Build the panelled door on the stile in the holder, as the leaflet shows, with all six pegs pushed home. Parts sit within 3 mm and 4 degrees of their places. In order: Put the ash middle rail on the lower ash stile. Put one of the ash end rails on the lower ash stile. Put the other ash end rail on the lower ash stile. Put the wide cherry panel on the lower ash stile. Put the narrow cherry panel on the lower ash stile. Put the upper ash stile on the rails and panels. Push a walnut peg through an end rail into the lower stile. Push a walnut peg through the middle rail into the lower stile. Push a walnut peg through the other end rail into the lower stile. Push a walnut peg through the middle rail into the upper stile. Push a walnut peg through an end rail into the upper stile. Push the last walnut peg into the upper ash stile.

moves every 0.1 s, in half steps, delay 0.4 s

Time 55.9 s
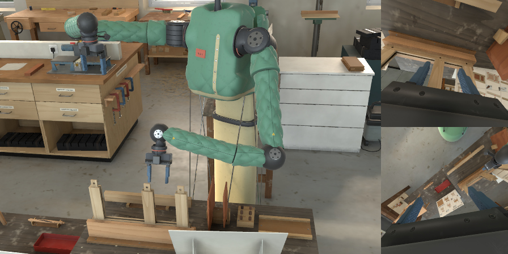C526 R388638686500600500583500445110e344612800 L463747627494594466599500484068e593721639

L615512506522500495500
L610514507520500496500
L609520508520500496500
L592520510518500497500
L572518508515500497500
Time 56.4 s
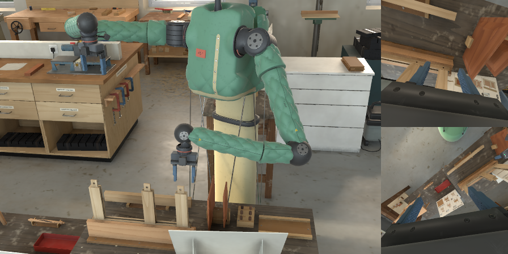C526 R388638687500600500583500445110e344612801 L492748628497598483599501485068e620716641

L544510506510500498500
hold
L504500501
hold
hold
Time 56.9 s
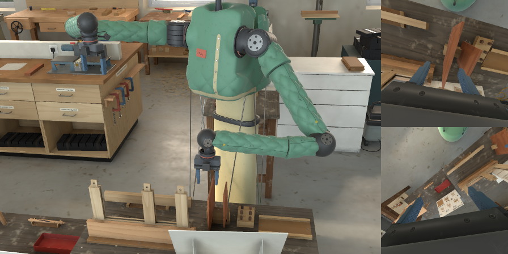C526 R388638686500600500583500444110e344612801 L514753630499600498599501485068e640709646

hold
L503514503500500500466
L503534503
L502546501
L502546501
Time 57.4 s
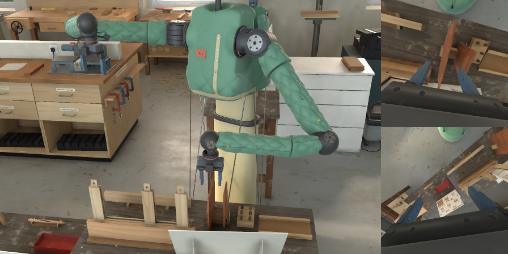C526 R388638686500600500583500445110e344612801 L515753630500600500599500485068e641709646

L502546501
L503546500
L502542501
L502534501
L502520501
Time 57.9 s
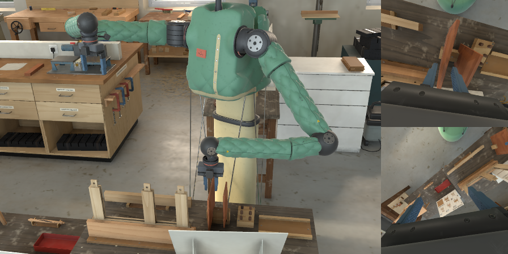C526 R388638686500600500583500445110e344612801 L515763631500600500599500485034e641712649

hold
hold
L502498501
hold
hold
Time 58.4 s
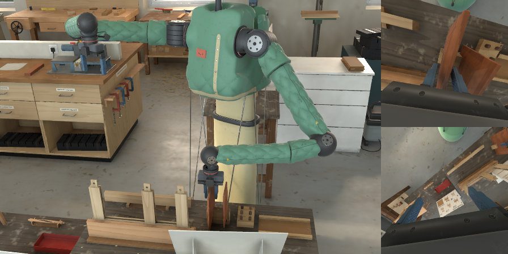C526 R388638686500600500583500445110e344612801 L515772631500600500599500485034e640714651

L502498501500500500466
hold
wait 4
L503484500
L503458500
L502426501e494482476
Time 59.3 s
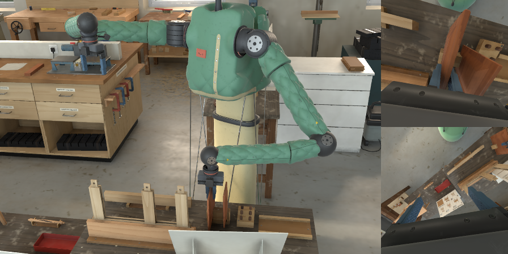C526 R388638686500600500583500445110e344612801 L515772631500600500599500485017e640714651

L502400501e492476469
L503386500e489476467
L500384500e484478466
L491404495500510500500
L478432486500524500500
L465462483500532500500
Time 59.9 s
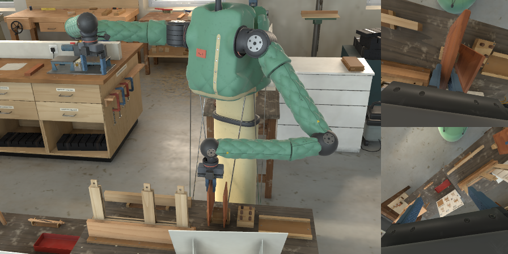C526 R388638686500600500583500445110e344612801 L516756631500600500599500485017e641709646

L456474484500536500500
L451478487500538500500
L447476489499538502500
L440472494499538502500e431486457
L436472495499538502500e428468446
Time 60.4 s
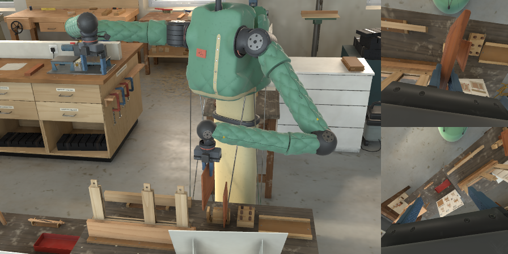C526 R388638686500600500583500445110e344612801 L510739628500600500595500468017e633706637

L429470497500538500500e421472448
L425470499500536500500e413482457
L421468504500536500500e410468452
L418466504499536502500e408464454
L415462504500536503500e405476467
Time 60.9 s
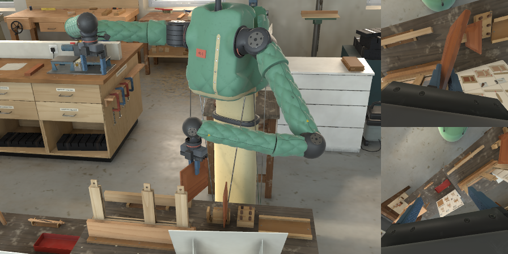C526 R388638686500600500583500445110e344612801 L494733625500600499578500437017e616701626

L412464504502536501500e397486476
L411460500500538500500
L410460495500538500500e397462473
L410458489499538502500e401438465
L409456483499538502500e401440471
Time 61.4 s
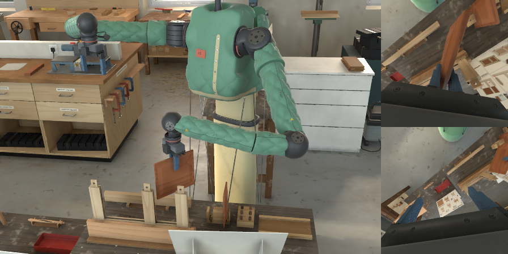C526 R388638686500600500583500445110e344612801 L472726625499600500553500415017e594695616

L410454479499538502500e402454482
L410454476502536501500e400462491
L411454472499536502500
L417454468499536502500
L425456468499532502500
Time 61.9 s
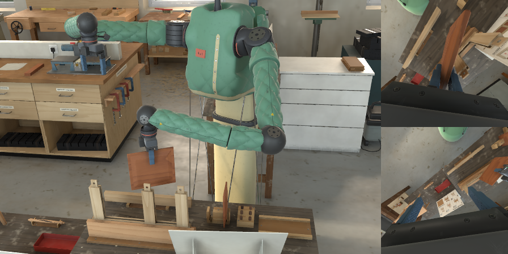C526 R388638686500600500583500445110e344612801 L448717622500600500521500402017e570683609

L441462474500526500500
L465476483499516502500
L488486492
hold
L506494500500500500500
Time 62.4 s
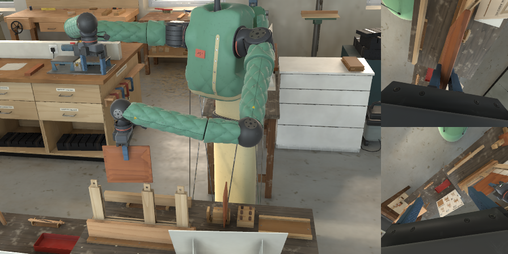C526 R388638686500600500583500445110e344612801 L425707614500600500490500400017e549672608

hold
hold
L499496483
L496496465501500498500
L497502461
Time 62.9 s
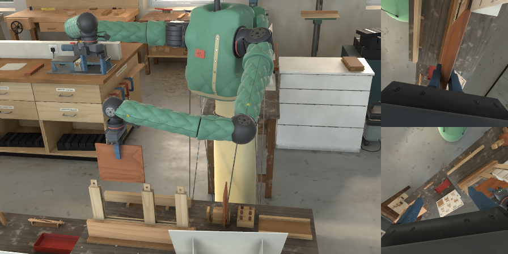C526 R388638686500600500583500445110e344612801 L422705612500600500485500401017e548671608

L499508470
L502514486
L503516497
L503520503
L503526503
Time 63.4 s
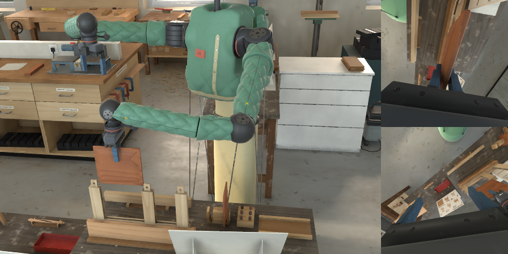C526 R388638686500600500583500444110e344612801 L421706606501600501485501401017e546671608

L504546501
L504568501
L504582501e490532518
L504586501e489532519
L504586501e488534521
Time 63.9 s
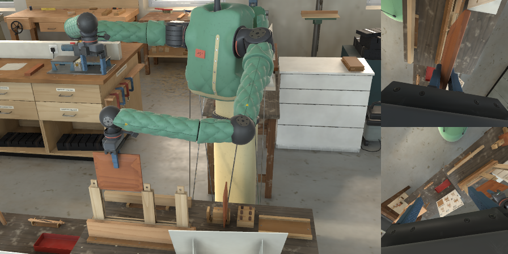C526 R388638687500600500583500445110e344612801 L421713605500600500485501401017e547674609

L503584503e485534521
L503574503
L503562503
L502542501
L504528501
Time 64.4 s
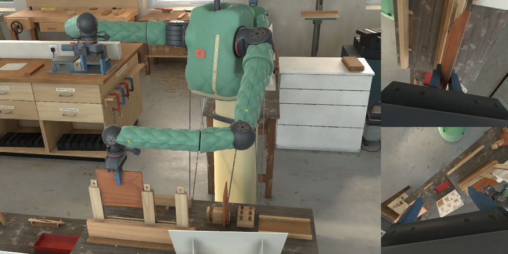C526 R388638686500600500583500445110e344612801 L421736604500600501485501401017e548683613

L503516500
L503512500
L502506501
L504500501
hold
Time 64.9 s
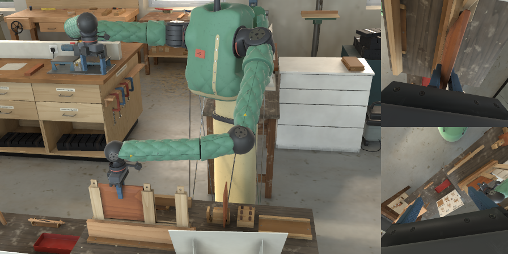C526 R388638686500600500583500445110e344612801 L421750605500600501485501401017e548688616

hold
L503494500500500500500
hold
hold
hold
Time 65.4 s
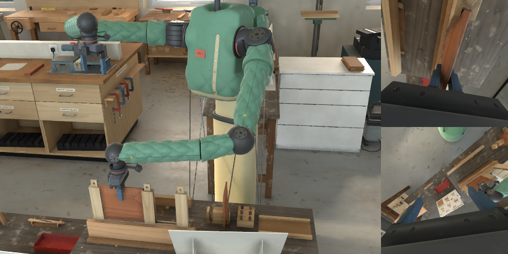C526 R388638687500600500583500445110e344612801 L421751605500600500485500401017e547688616

L503498503500500500521
hold
hold
L504498501500500500500
L503496500
L503476500
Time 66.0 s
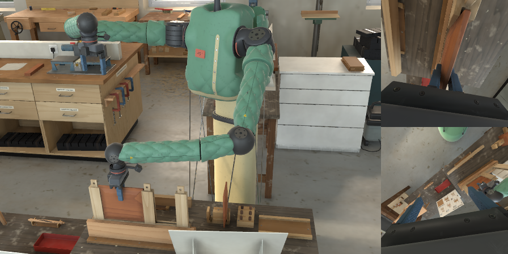C526 R388638686500600500583500445110e344612801 L421751605500600500485500401017e547688616

L503450500
L504418501
L506398502
L522398505502494501500
L544416506503484500500e523476483
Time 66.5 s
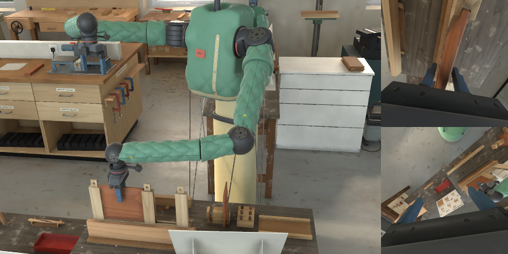C526 R388638686500600500583500445110e344612801 L421749605500600500485500401038e548687615

L573446510501472498500
L588472514500464500500
L599490516500460500500
L601494517500460500500
L598500520501462498500
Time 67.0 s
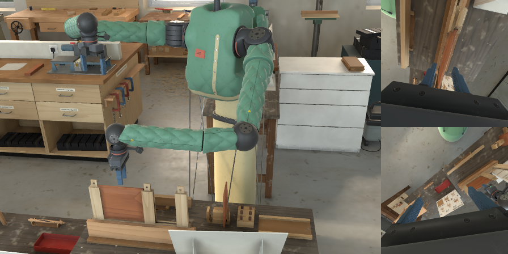C526 R388638687500600500583500445110e344612801 L426726606500600501492501400038e556680610

L600504522501462498500
L600508522501460498500
L602514521501460498500e586516510
L600518522500462500500
L602522521500460500500
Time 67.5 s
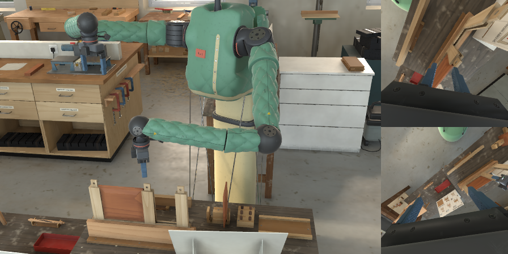C526 R388638686500600500583500445110e344612801 L451724610500600500527500404038e579686610

L603528524501460498500
L601532526501460498500
L600534525500462500500
L600536525500462500500
L598536520500462500500
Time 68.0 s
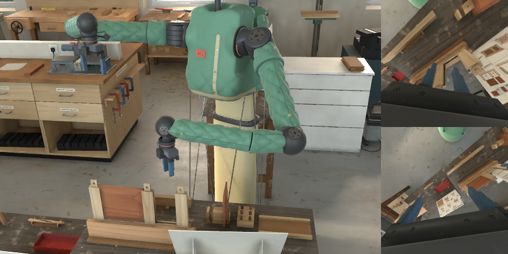C526 R388638686500600500583500445110e344612801 L476729616500600500559500419038e605690615

L600538522502460501500
L599540519500460500500
L598542518500460500500e585480533
L592544518500462500500
L591544517500462500500
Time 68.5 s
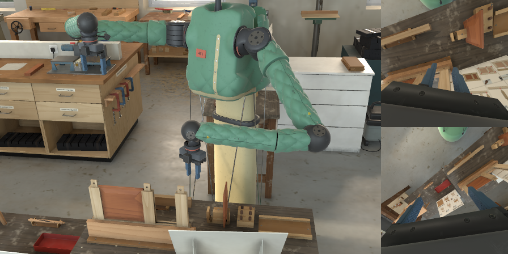C526 R388638686500600500583500445110e344612801 L502739622500600500583500445038e631690625

L575536514500470500500
L559526511501476498500
L533514507500486500500
hold
L502498501500500500500
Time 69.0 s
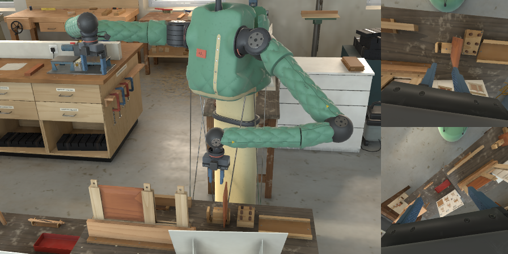C526 R388638686500600500583500445110e344613801 L526750627500600500597500477038e653684634

hold
L502498501500500500496
L502512501
L502530501
L500542503
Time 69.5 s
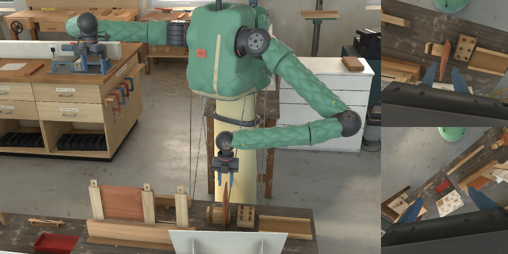C526 R388638686500600500583500445110e344613801 L531753628500600500599500485038e657682636

L500546503
L499548502
L499546502
L500542500
L502538501
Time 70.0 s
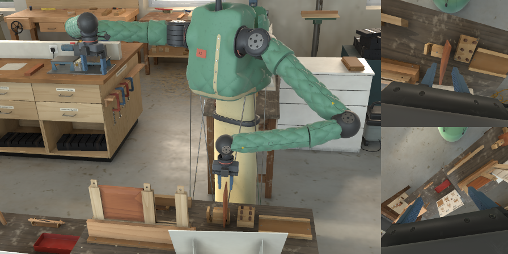C526 R388638686500600500583500445110e344613801 L531760628500600500599500485038e656685637

L502524501
hold
hold
hold
hold
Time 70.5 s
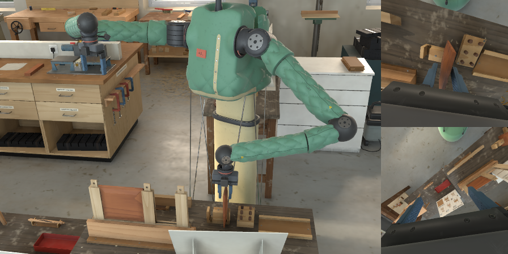C526 R388638686500600500583500445110e344613801 L531771628500600500599500485034e654690639

L500498503501500498500
hold
hold
hold
L502498501499500502466
hold
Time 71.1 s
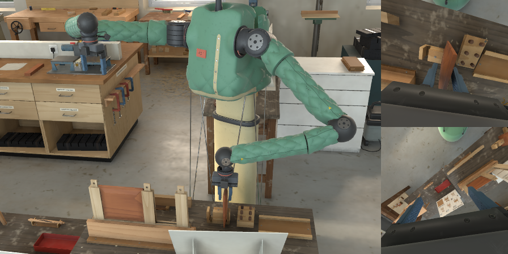C526 R388638686500600500583500445110e344613801 L531772628500600500599500485034e654690639

hold
hold
L499496502
hold
L499486502
L499462502
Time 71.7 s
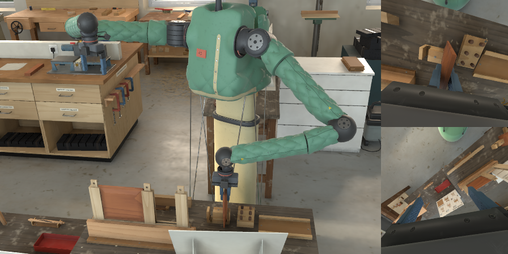C526 R388638686500600500583500445110e344613801 L531772628500600500599500485017e654690639

L499434502
L500408503e500468479
L500392503500502500500e501462474
L497386500500504500500e495464475
L490394497500510500500
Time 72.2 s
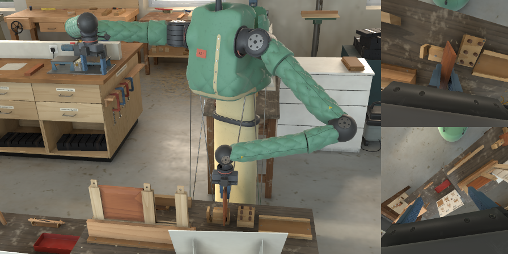C526 R388638686500600500583500445110e344613801 L531765628500600500599500485017e655688638

L475416492500520500500
L464438487500530500500
L458456485500536500500
L455462485500538500500
L454464487500538500500
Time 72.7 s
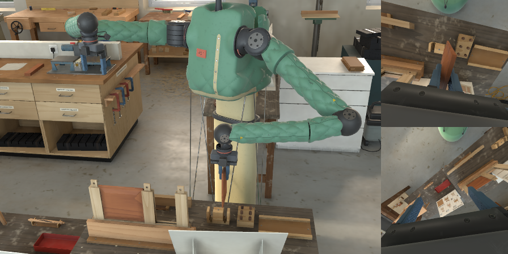C526 R388638686500600500583500444110e344612801 L528740627500600500597500477017e654679632

L456464487500538500500
L456466487500538500500
L458466485500538500500
L456466487500538500500
L458468485499536502500
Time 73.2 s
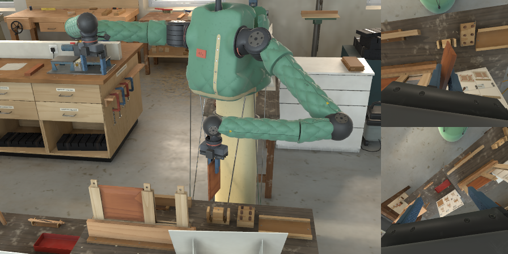C526 R388638686500600500583500445110e344612801 L517731623500600500584500446017e643681626

L456470487499536502500
L456470487500538500500
L459470486500538500500
L459472486500536500500
L459474486499538502500
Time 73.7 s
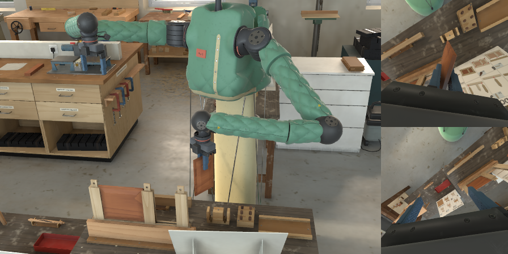C526 R388638686500600500583500445110e344612801 L505723618500600500562500421017e631681619

L456476487500538500500
L450474484500538500500
L443470481500538500500
L437468478499536502500e424486475
L430462477499536502500
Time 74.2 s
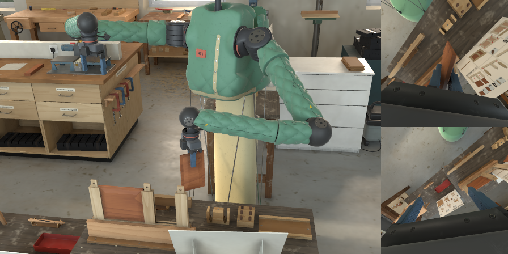C526 R388638686500600500583500445110e344612801 L494717614500600500532500405017e619680614

L430462477499536502500
L432462479500534500500
L445468482500526500500
L462474486499518502500
L487486494499508502500
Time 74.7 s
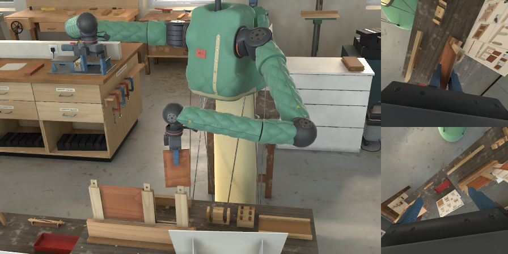C526 R388638686500600500583500445110e344612801 L477709608500600500499500400017e601676608

hold
hold
hold
hold
hold
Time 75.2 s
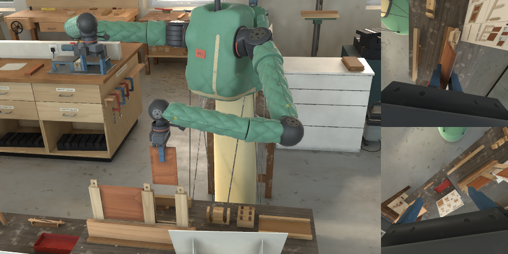C526 R388638686500600500583500445110e344612801 L468705605500600500485500401017e592674605

L503498500
hold
hold
hold
L501496483
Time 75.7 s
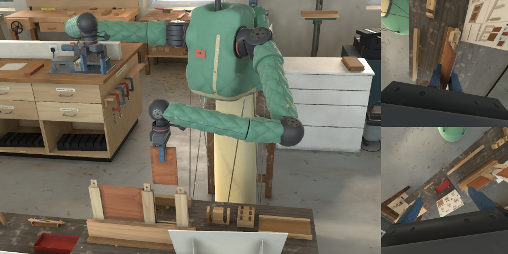C526 R388638686500600500583500445110e344612801 L468705605500600500485500401017e592674605

L497498466
L497504463
L499510473500502500500
L502514486
L503518497
L503522503
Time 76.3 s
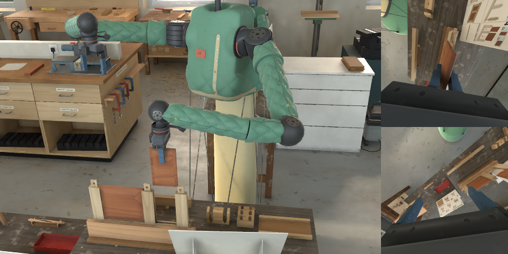C526 R388638687500600500583500445110e344612801 L467705600500600500485500401017e592673605

L503530503
L504550501
L503570500
L503582500
L503586500
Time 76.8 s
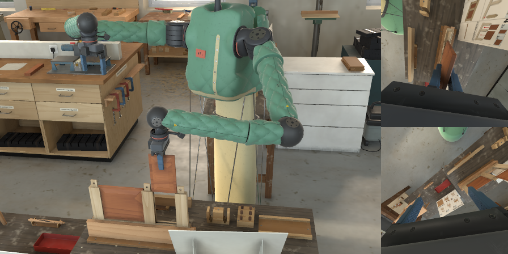C526 R388638686500600500583500445110e344612801 L467711598500600500484500401017e592676606

L504588501e493530515
L504586501
L503576503
L503566503
L503542503
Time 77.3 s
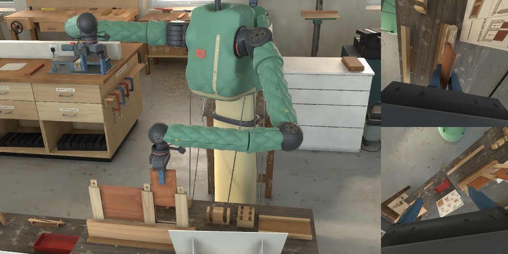C526 R388638686500600500583500445110e344612801 L467731598501600500484501401017e593684610

L504528501
L503518500502500501500
L502514501
L503508503
hold
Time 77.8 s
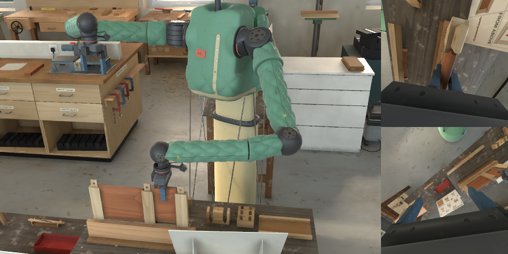C526 R388638686500600500583500445110e344612801 L467749598500600500484500401017e593689613

hold
L503496500500500500500
hold
hold
hold
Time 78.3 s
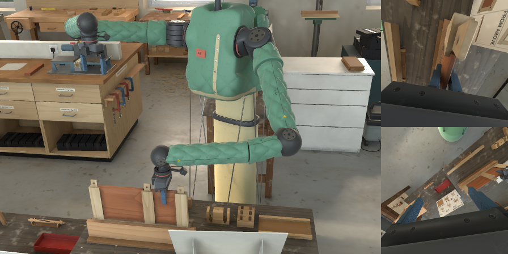C526 R388638687500600500583500445110e344612801 L467751598500600500484500401017e593690614

L503498503500500500533
hold
hold
hold
hold
hold
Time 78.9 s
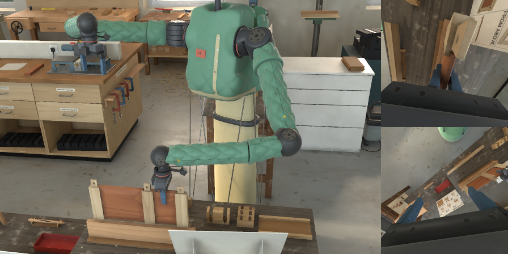C526 R388638686500600500583500445110e344612801 L467751598500600500484500401017e593690614

L503496500
L503476500
L504450501
L504420501
L503400503
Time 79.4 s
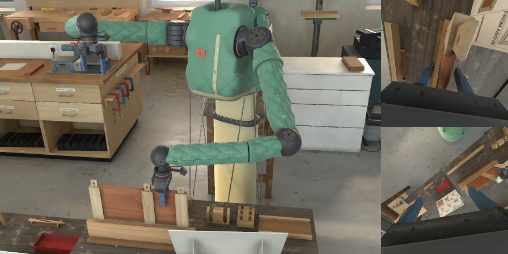C526 R388638686500600500583500445110e344612801 L467752598500600500484500401050e593690614

L499402517
L495420537
L487468562
L480520580
L474558586
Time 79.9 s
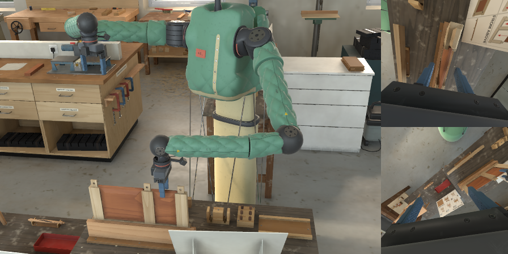C526 R388638686500600500583500445110e344612801 L467735598500600500484500401050e593684610

L473568582e459540520
L472572576
L473576575
L472576573
L473578572
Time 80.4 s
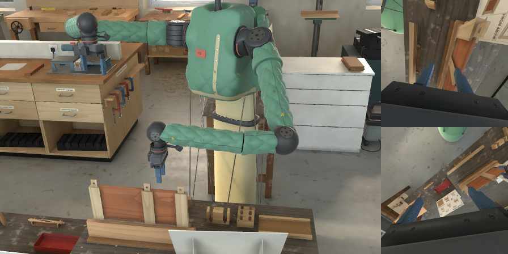C526 R388638687500600500583500445110e344612801 L461735616500600500484500401050e587690613

L471580575
L469578573
L468574572
L466572574
L464570577
